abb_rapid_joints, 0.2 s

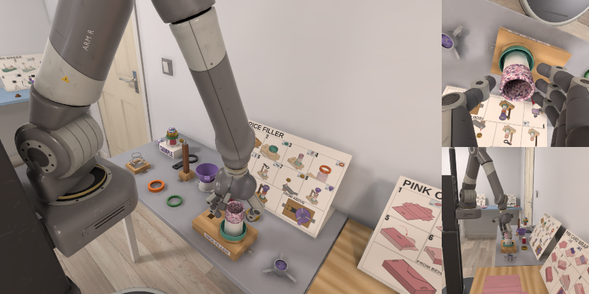R joints 65 23 18 137 8 19 -162, 357 -256 133, 20 5 -98, -13 99 2, 71, tips 0 -47 176, 30 45 178, 0 47 178, -30 45 178. Torso joints 809. Camera -120 -501 654, 73 47 -49, 56 -83 3
MoveAbsJ [64.7,23.5,17.8,136.5,7.8,18.5,-162.4], vmax, fine, tool0;
g_MoveTo 70.9;
Set_thumb [0.0,-47.3,175.6];
Set_index [30.3,44.9,178.1];
Set_middle [0.0,46.9,178.3];
Set_ring [-30.3,45.1,178.1];
Set_torso [808.6];

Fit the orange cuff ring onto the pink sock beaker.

MoveAbsJ [64.9,22.5,18.0,136.6,7.6,19.5,-162.5], vmax, fine, tool0;
g_MoveTo 74.2;
Set_thumb [0.0,-51.7,175.7];
Set_index [30.3,49.6,178.2];
Set_middle [0.0,49.6,178.2];
Set_ring [-30.3,49.2,178.2];
